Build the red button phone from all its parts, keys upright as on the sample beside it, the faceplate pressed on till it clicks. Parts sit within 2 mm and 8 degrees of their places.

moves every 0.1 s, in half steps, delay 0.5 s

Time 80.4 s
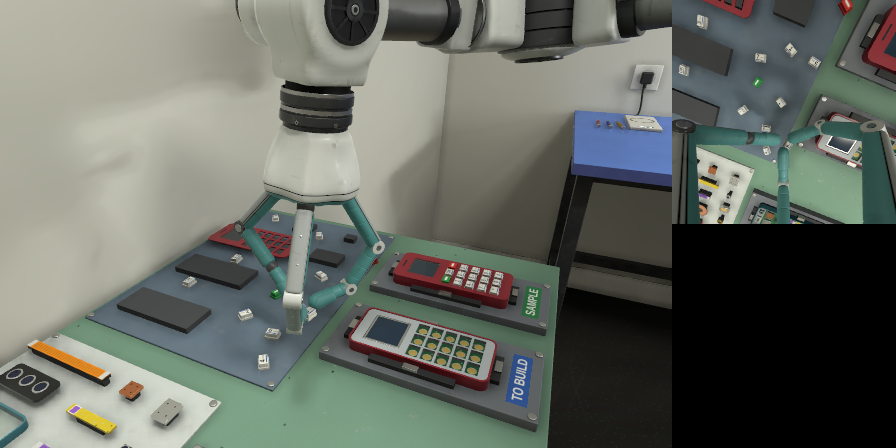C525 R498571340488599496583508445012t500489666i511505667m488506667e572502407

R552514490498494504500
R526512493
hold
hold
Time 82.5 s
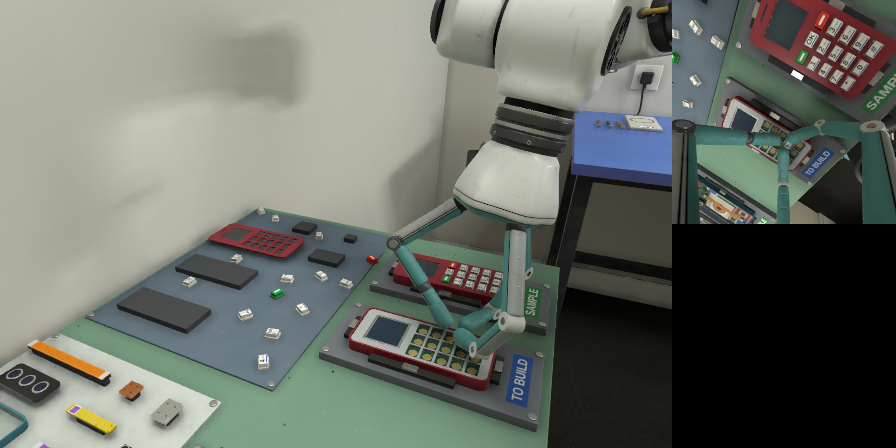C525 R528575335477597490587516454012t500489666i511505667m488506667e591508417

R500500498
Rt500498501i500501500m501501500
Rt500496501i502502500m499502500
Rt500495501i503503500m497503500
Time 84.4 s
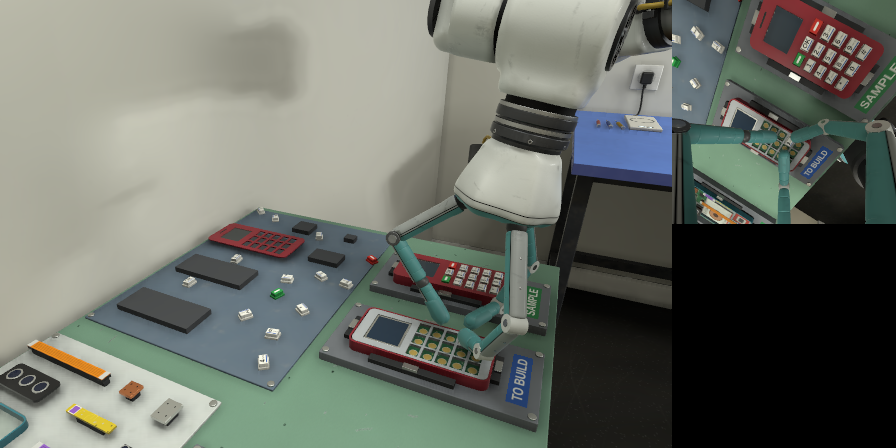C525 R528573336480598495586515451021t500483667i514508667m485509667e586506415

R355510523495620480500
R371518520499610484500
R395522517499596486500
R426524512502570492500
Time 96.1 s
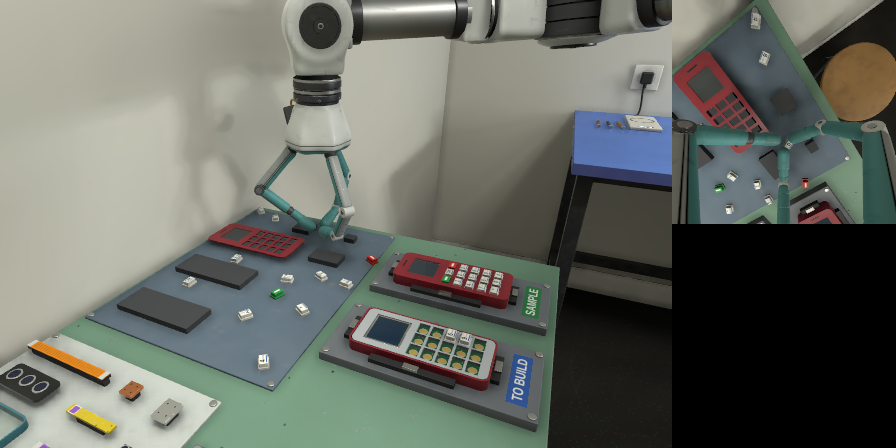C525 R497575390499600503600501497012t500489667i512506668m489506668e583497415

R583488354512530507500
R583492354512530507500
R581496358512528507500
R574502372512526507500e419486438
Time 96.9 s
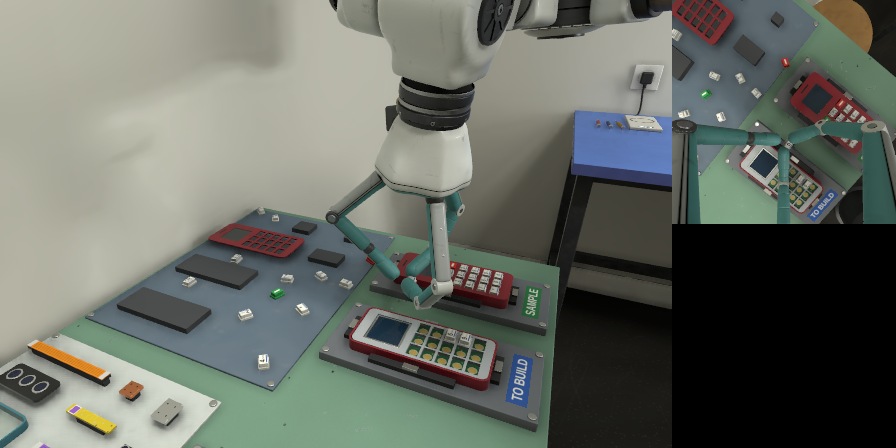C525 R522570347495598518594511468012t500489667i512506668m489506668e572495409

R507506486
hold
hold
hold
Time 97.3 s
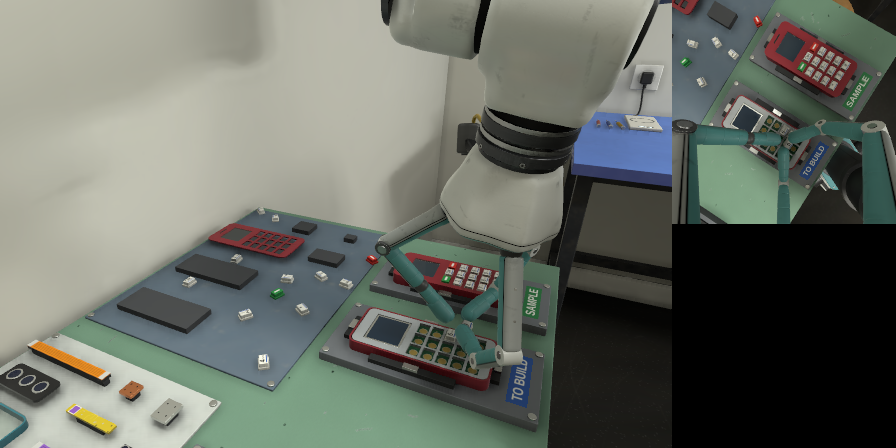C525 R530571333494597524590516459012t500489667i512506668m489506668e561493400

hold
hold
hold
hold
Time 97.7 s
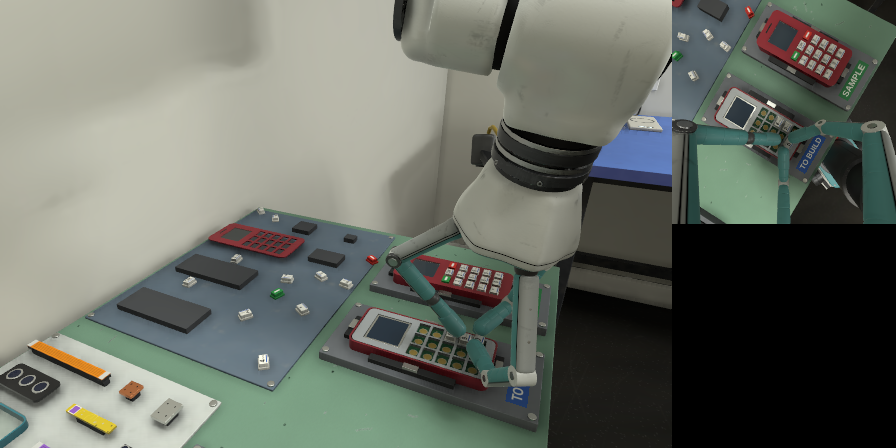C525 R531572332495597524590515458012t500489667i512506668m489506668e560493399

R498506498500496500500
R498512498500494500500
R498516498500494500500
R498512498
R500506496
R502502494
R502502492498500500500
R504500492496500502500
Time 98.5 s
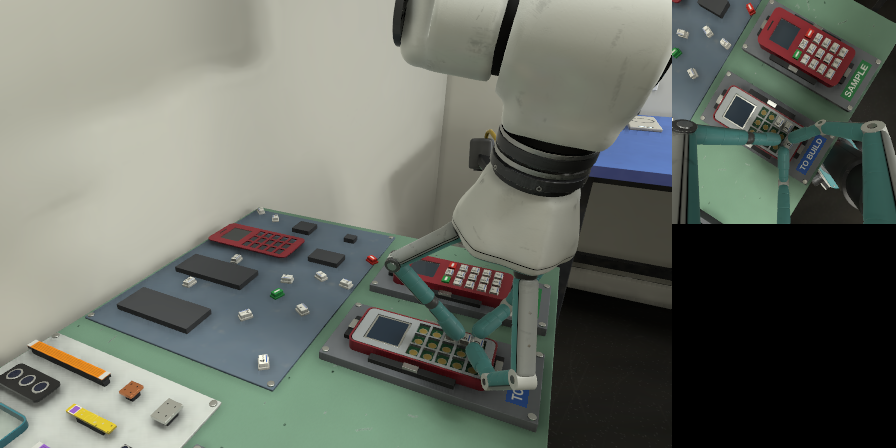C525 R531574332494597524591515460012t500489667i512506668m489506668e561494399

R502502494494498502500
R502500496492498504500
hold
R500500498496500502500
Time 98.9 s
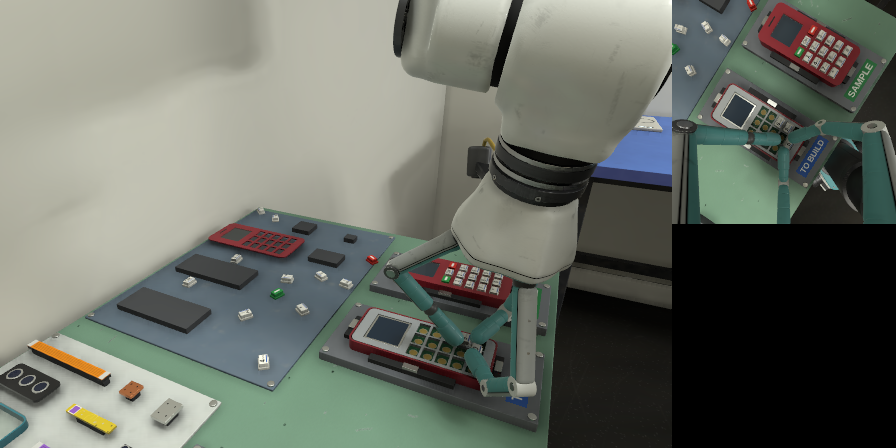C525 R531575331494597524591515461012t500489667i512506668m489506668e560495399

Rt500498500i499500499m500501499
Rt500496501i501501500m498502500
Rt500495501i502502500m497503500
Ri503502500
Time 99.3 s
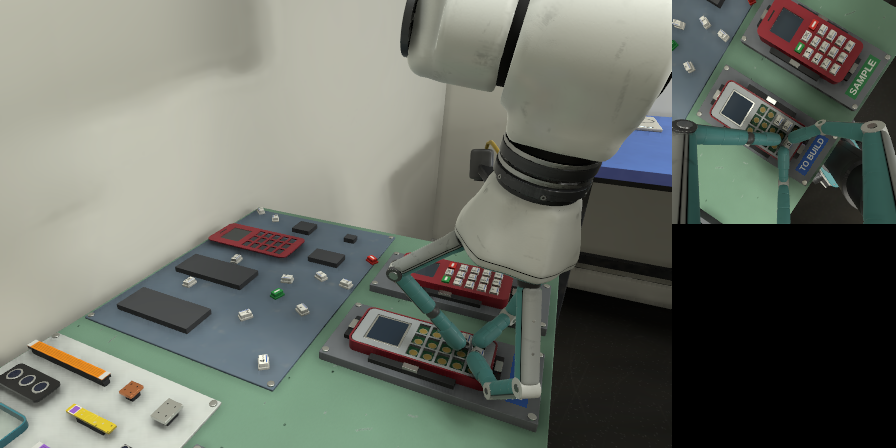C525 R531575331492598520591515461012t500489667i512506668m489506668e562496400

Rm498501500
hold
hold
hold
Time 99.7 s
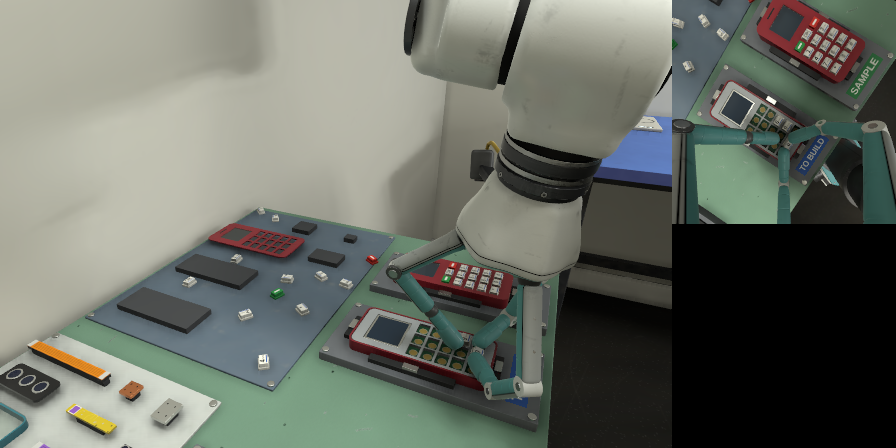C525 R531575331492598519591515461017t500485667i513507668m487507667e563496401

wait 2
R500492498
R498484498m499501501
R494474502500500502500m499500501
R484468511500500504500
R463460528500500510500
R442452547501500516500m501500500
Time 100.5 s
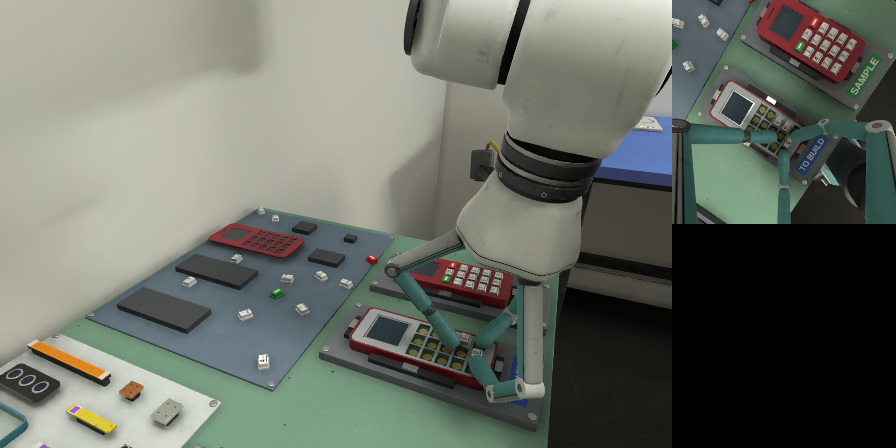C525 R531575331492598519591515461021t500483668i515508667m486508667e563496401

R425452562501500522500
R419456568503500524500
R423462564503500522500
R432470553503500520500
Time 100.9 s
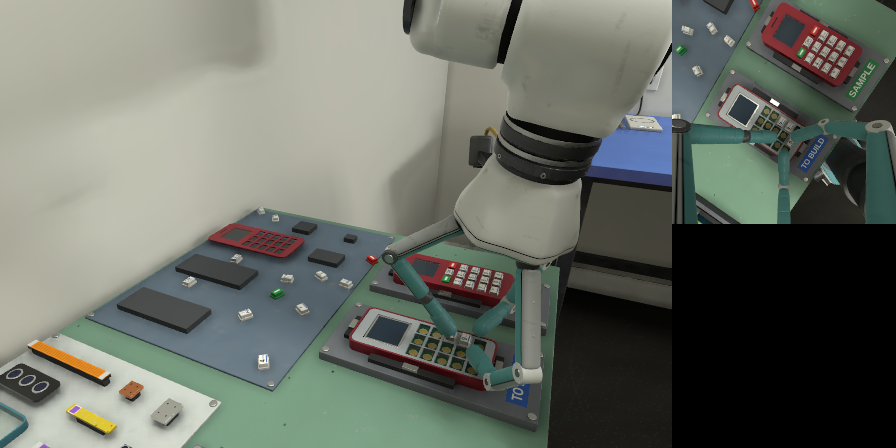C525 R529571332490598519590517461021t500483668i515508667m485508668e564493402

R450478538
R465486526500500510500
R481492513
hold
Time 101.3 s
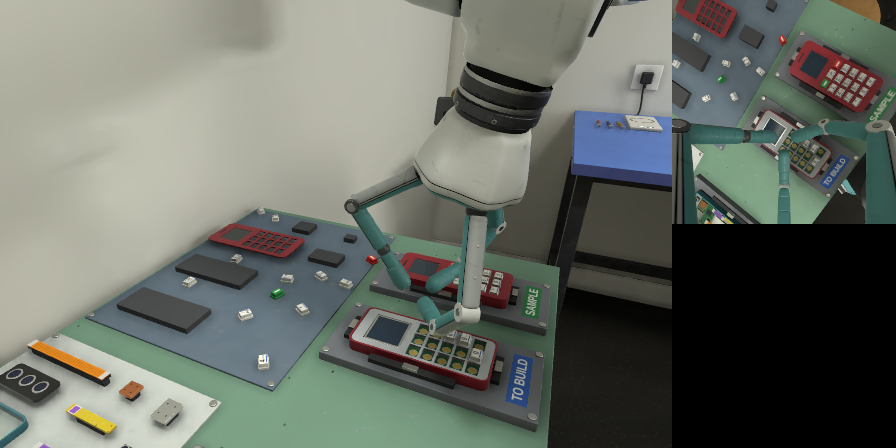C525 R516564342479596520588528461021t500483668i515508667m486508668e570488407

hold
hold
hold
R500498498i500500501
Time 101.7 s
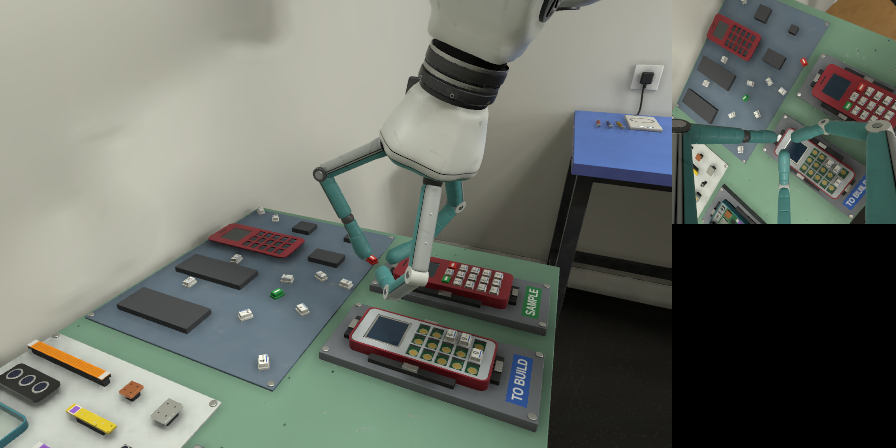C525 R509561348473594520586533461021t500483668i515508667m486508668e573486410

Rt500512510i496499509m503498509
Rt500536520i490498529m508495529
Rt500558517i486498538m511493538
Rt500570499i491501531m506495531
Rt500557486i487497512m510493512
Ri491496502m508495502
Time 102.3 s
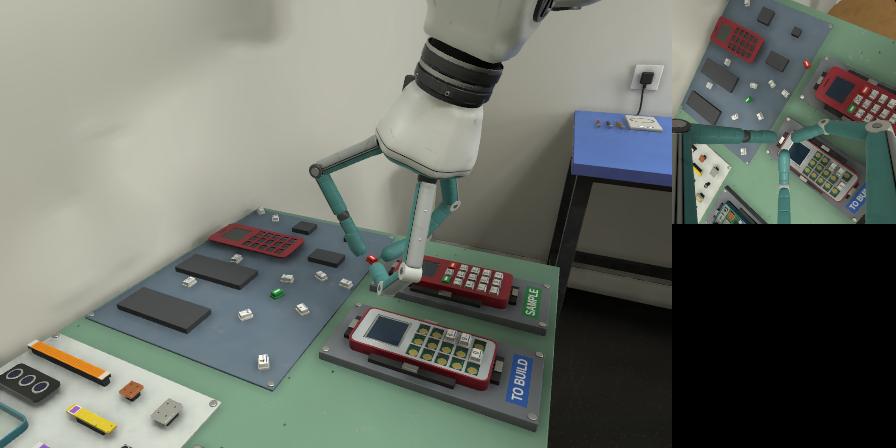C525 R509561348473594520586533461014t500491675i513508675m487508675e573486410

Rt500510493i493496500m507496500
Rt500497501i494495496m508498496
Rt500469517i501496480m500503481
Rt500442524i509498454m492508455
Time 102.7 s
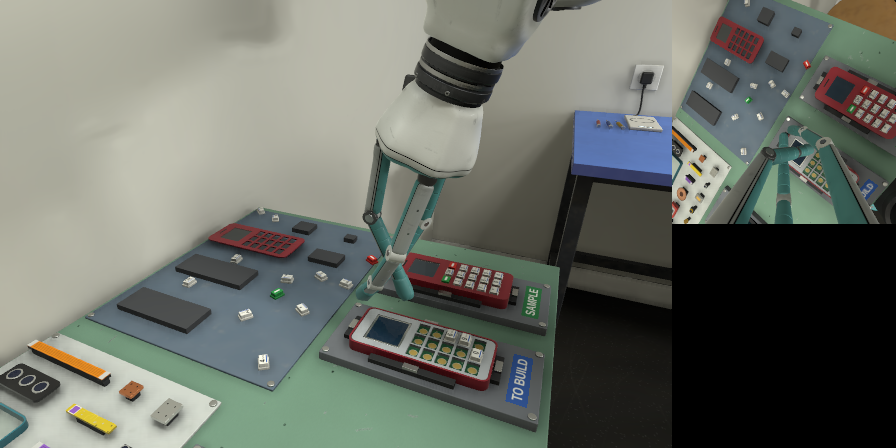C525 R509561348473594520586533461042t500565683i503509712m493503713e573486410

Rt500437518i516502443m483514445
Rt500459507i515502462m481514459
Rt500468509i504504481m491510478
Rt500490501i504502494m497504493
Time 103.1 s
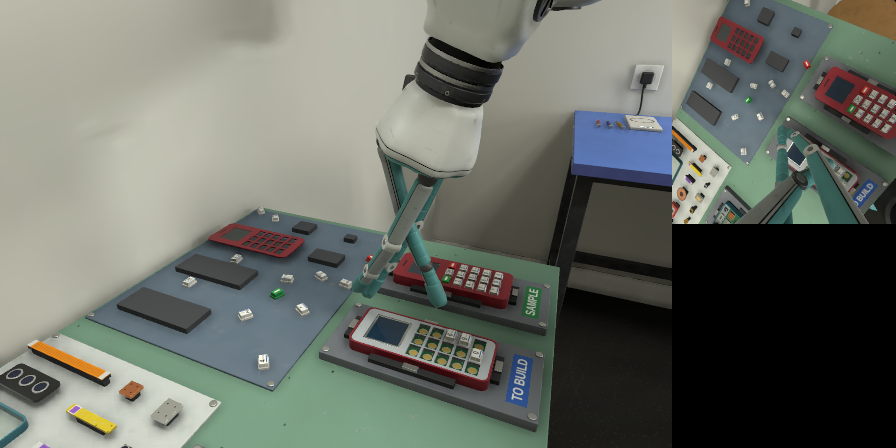C525 R509561348473594520586533461041t500566682i496506707m504493705e573486410

Ri502501494
R498498498m500501500
R494490502
R484484509
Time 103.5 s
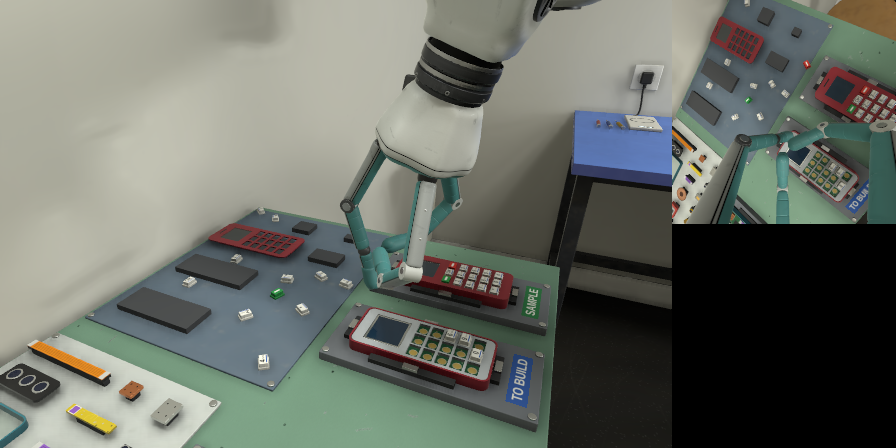C525 R509561348473594520586533461007t500501701i512507652m486507646e573486410

R461480528502500502500
R436484549502500506500
R415492568502500510500
R402500579501500514500e521502515
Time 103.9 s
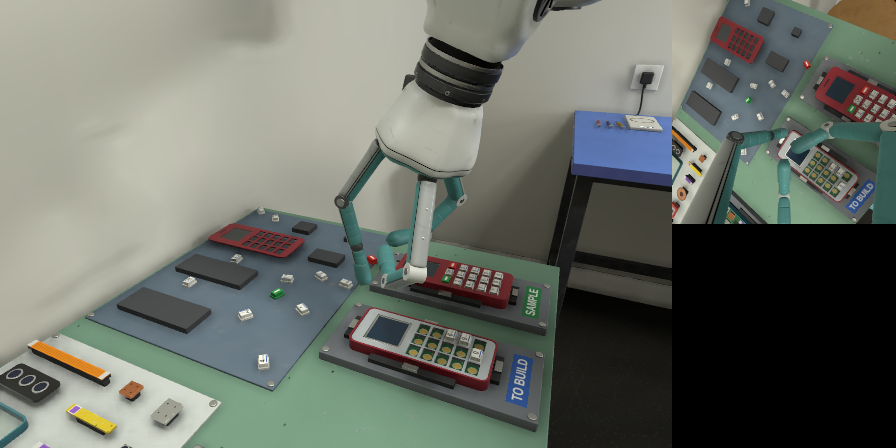C525 R509561348473594520586533461009t500500699i513508646m486508646e573486410

R394508585501500516500
R392514587501500518500
R390522587503500518500
R396528585503500518500
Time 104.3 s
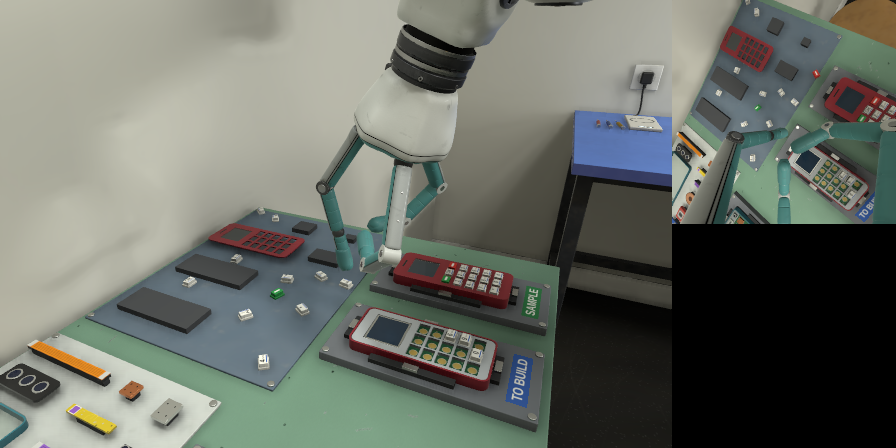C525 R501559355471593521585535461009t500500699i513508646m486508646e574485411

R407532574503500518500
R423534562503500516500
R448532543
R467526526
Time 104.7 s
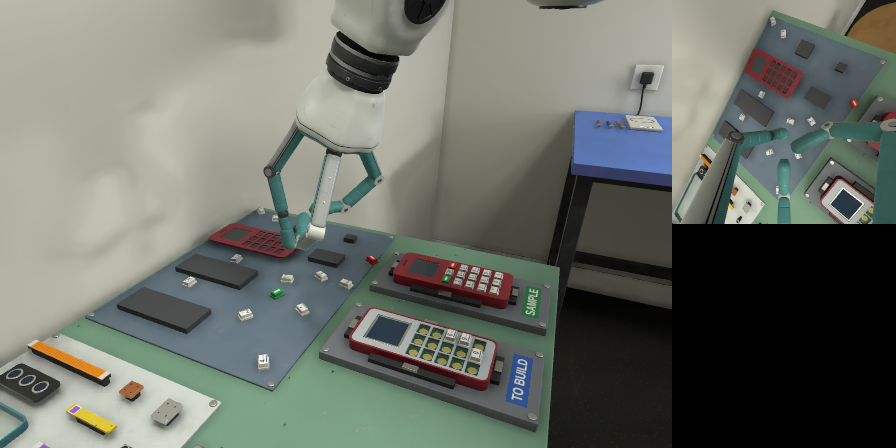C525 R484560368463591521582542461009t500500699i513508646m486508646e576487412

R482516511500500504500
hold
hold
R500498498
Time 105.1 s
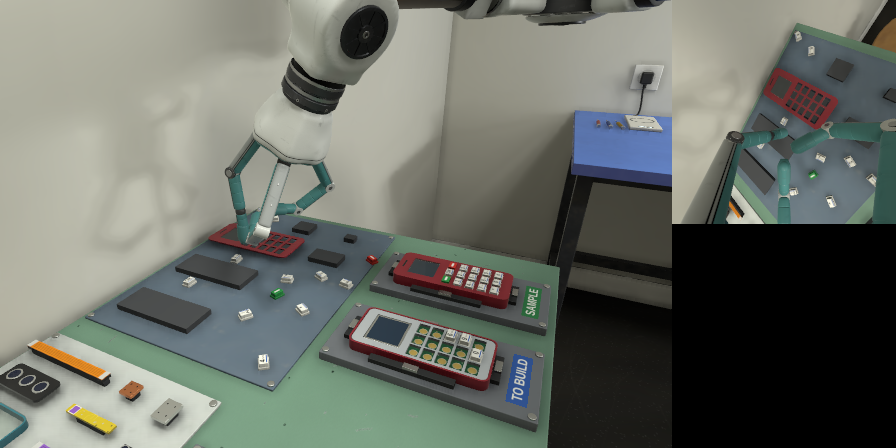C525 R470566379456587522578549461009t500500699i513508646m486508646e576492412

hold
hold
hold
R500510496
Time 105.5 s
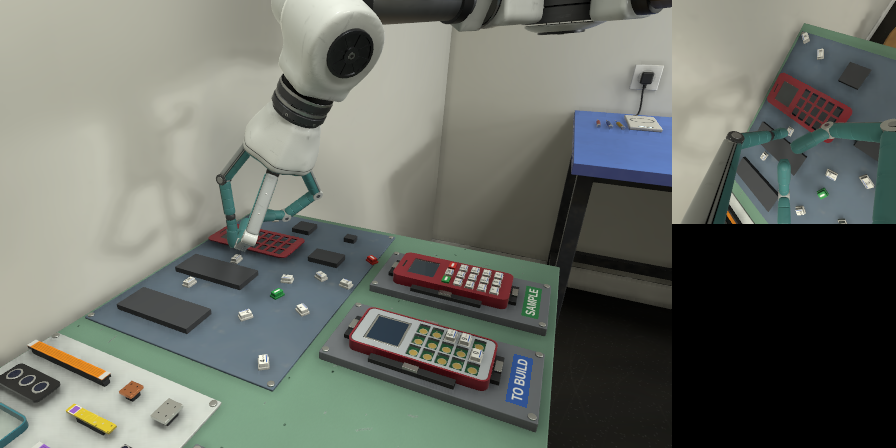C525 R468568381455587522578550461009t500500699i513508646m486508646e576494412

R502518496
R502522496
R500518496
hold
R500504498
R504500496
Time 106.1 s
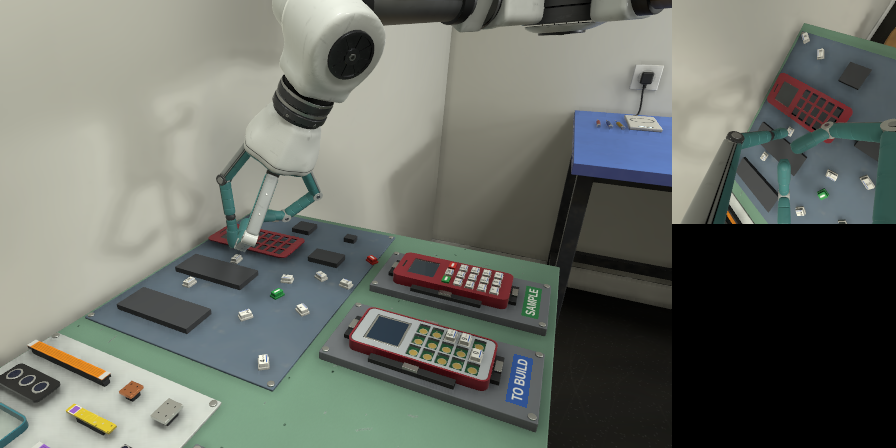C525 R468569381455587522577550461009t500500699i513508646m486508646e576494412

R510500494
R518500489
R525498485
R533498480
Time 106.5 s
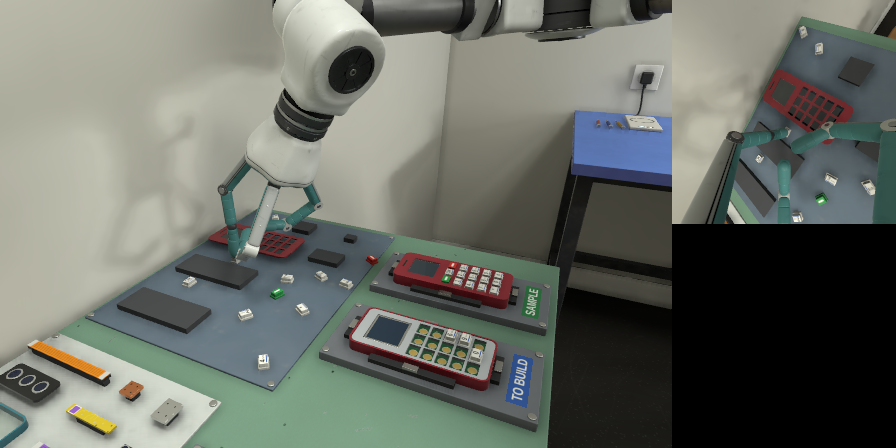C525 R468571381455587522577550461009t500500699i513508646m486508646e576496411

R539498478e514492509
R541498478
R543498478
R543500478
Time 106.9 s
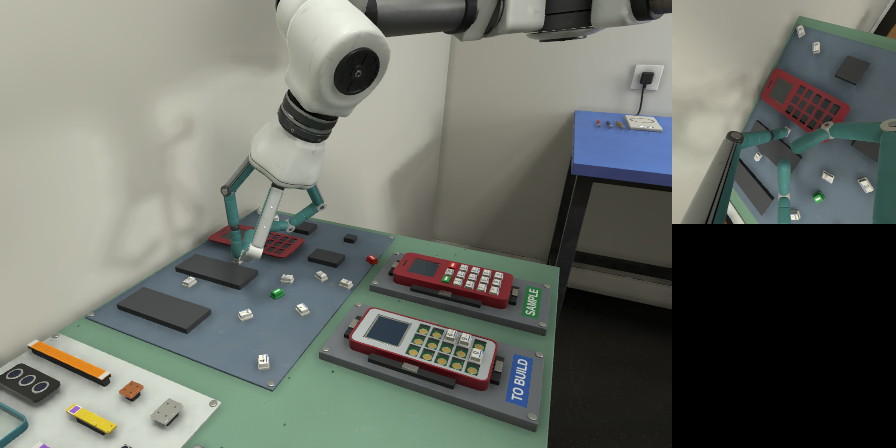C525 R470571380455586522577550461009t500500700i513508646m486508646e577496412

R541500478
R543498484
R543498488
R546498490
